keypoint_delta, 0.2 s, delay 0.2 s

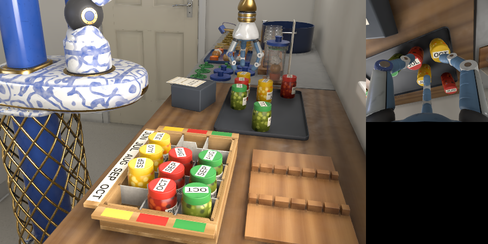R 210 310 1236, -1 100 0, 90 1 43, 58, tips 0 -37 147, 32 19 146, -32 19 147. Base. Camera 427, 0 39 92, 100 0 0

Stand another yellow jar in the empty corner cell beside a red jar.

R508505533498500500506499504t500500500i500500500m499501500 B500500500
